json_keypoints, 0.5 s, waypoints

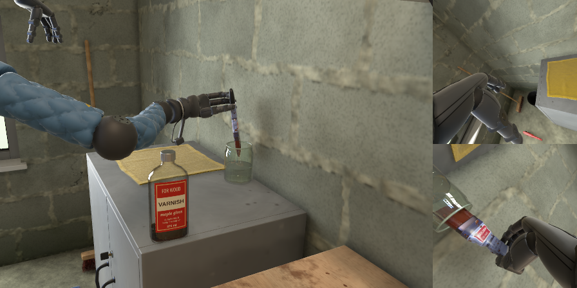R 564 -667 240, 18 -97 15, 98 18 -2, 25, tips 17 24 123, 25 66 124, 6 65 125, -14 61 121. L 495 -58 422, 0 0 -100, -100 0 0, 96, tips 17 13 122, 29 -106 123, 6 -107 125, -18 -107 121. Camera -504 -958 448, 91 29 -29, 31 -95 2
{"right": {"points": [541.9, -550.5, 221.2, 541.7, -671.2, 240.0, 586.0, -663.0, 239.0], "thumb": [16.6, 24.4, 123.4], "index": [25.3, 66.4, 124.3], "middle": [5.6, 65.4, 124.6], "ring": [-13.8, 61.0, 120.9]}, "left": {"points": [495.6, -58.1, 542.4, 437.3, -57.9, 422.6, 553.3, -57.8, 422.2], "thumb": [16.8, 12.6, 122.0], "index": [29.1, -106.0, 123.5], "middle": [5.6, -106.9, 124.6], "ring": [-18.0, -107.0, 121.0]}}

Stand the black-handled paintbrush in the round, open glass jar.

{"right": {"points": [543.4, -557.7, 161.0, 550.6, -677.0, 179.6, 580.3, -671.5, 178.9], "thumb": [19.0, 55.4, 112.4], "index": [24.3, 49.6, 118.4], "middle": [5.6, 54.6, 120.5], "ring": [-13.8, 56.8, 119.5]}, "left": {"points": [495.2, -57.7, 542.6, 437.0, -57.6, 422.7, 553.0, -57.5, 422.5]}}
